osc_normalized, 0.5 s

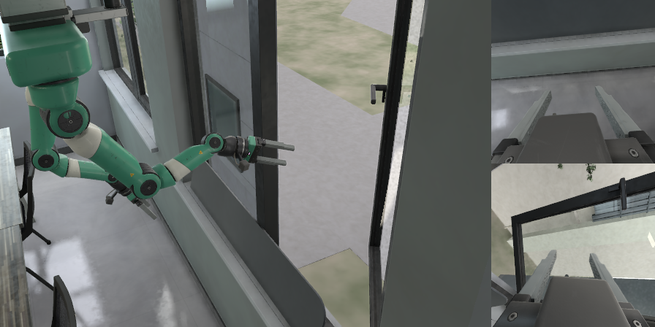R 613 -223 1335, 91 -27 -31, 20 -38 90, 60. L 238 200 984, 48 0 -88, 0 -100 0, 80. Base. Camera -58 -1355 2101, 36 78 -52, 89 -45 -4

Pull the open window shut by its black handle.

[0.057, 0.234, 0.632, -0.414, -0.302, 0.163, -0.50, 0.000, 0.000, 0.000, 0.000, 0.000, 0.000, -1.00, 0.000, 0.000, 0.000]
